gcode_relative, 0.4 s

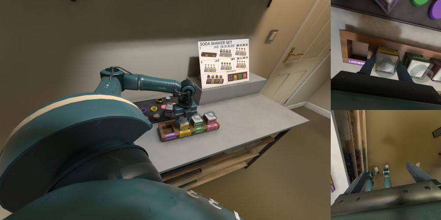R 516 -219 280, 0 0 -100, 0 -100 0, 110. L 407 351 71, 1 -1 -100, 93 -36 1, 55. Base. Head 54 40. Camera 80 69 512, 45 62 -64, 81 -59 0

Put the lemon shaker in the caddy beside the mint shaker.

T2 G91 G1 X0.0 Y0.0 Z-1.3 A0.4 B-0.3 C0.0 S67.5
